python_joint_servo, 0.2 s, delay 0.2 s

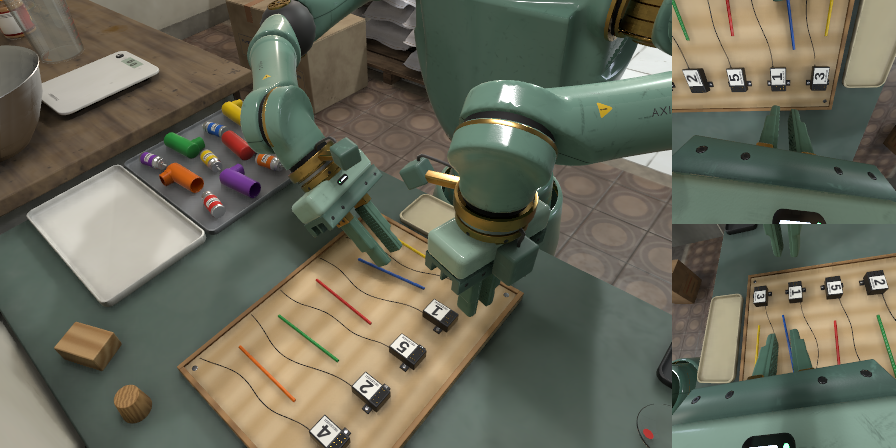R joints 99 2 -82 54 -86 75 -76, 607 129 52, -11 70 -71, 99 15 0, 18. L joints 120 39 -102 77 137 -110 149, 615 263 75, -1 1 -100, -97 24 1, 14. Torso joints 193. Camera 919 392 506, -47 -53 -70, -69 72 -8
right.servo_j([1.731, 0.036, -1.425, 0.948, -1.493, 1.309, -1.318])
right.gripper.move(0.018)
left.servo_j([2.091, 0.672, -1.778, 1.345, 2.394, -1.922, 2.600])
left.gripper.move(0.014)
torso.move(0.193)

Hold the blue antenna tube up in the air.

right.servo_j([1.724, 0.034, -1.427, 0.945, -1.495, 1.302, -1.324])
left.servo_j([2.086, 0.675, -1.778, 1.348, 2.382, -1.908, 2.609])
